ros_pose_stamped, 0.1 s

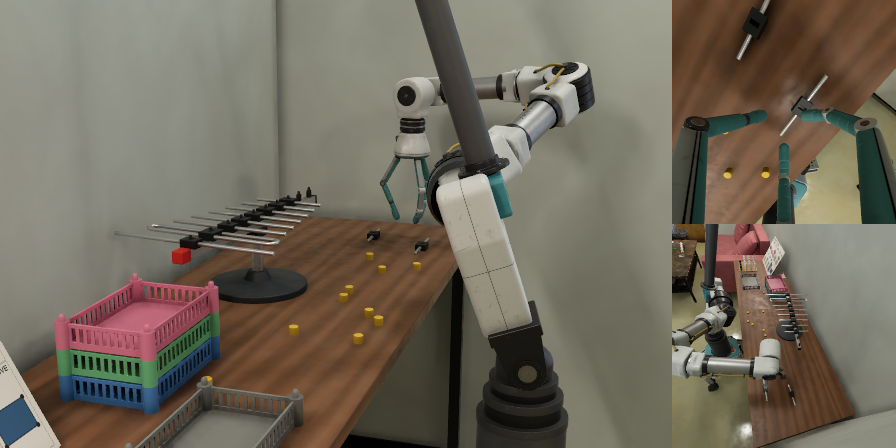R 235 -589 89, 0 0 -100, -99 10 0, 51, tips 0 -32 200, 27 16 199, -27 16 200. Base. Camera 140 1525 597, 13 -96 -24, -99 -13 0
pose: {position: {x: 0.2346, y: -0.5886, z: 0.0887}, orientation: {x: -0.670, y: 0.742, z: 0.000, w: 0.002}}
gripper: {position: 0.0506}
thumb: {thumb_x: 0.0000, thumb_y: -0.0318, thumb_z: 0.1997}
index: {index_x: 0.0275, index_y: 0.0162, index_z: 0.1995}
middle: {middle_x: -0.0271, middle_y: 0.0159, middle_z: 0.1996}
base: {forward: 0.0000, left: 0.0000, turn_left: 0.000}

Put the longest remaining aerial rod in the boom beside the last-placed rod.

pose: {position: {x: 0.2109, y: -0.6061, z: 0.0604}, orientation: {x: -0.637, y: 0.771, z: 0.001, w: -0.001}}
gripper: {position: 0.0509}
thumb: {thumb_x: 0.0000, thumb_y: -0.0326, thumb_z: 0.1991}
index: {index_x: 0.0276, index_y: 0.0163, index_z: 0.1994}
middle: {middle_x: -0.0272, middle_y: 0.0160, middle_z: 0.1995}
base: {forward: -0.0001, left: -0.0001, turn_left: 0.000}
